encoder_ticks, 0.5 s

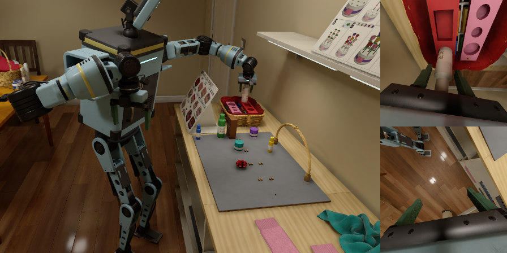R joints 97 81 -62 132 -75 107 -47, 297 -364 1140, 0 0 -100, 99 17 0, 110. L joints 113 71 -117 76 74 -84 114, 424 658 985, -13 40 -91, -95 -30 0, 54. Torso joints 500. Base. Camera 866 -1081 1576, -39 81 -44, 90 44 3
3151,2975,1339,3547,1195,3267,1511,110,3328,2857,714,2908,2894,1092,3351,54,500,0,0,2048

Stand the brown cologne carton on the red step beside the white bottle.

3153,2975,1340,3547,1196,3269,1511,110,3351,2883,746,3098,2906,1096,3307,86,499,0,0,2048
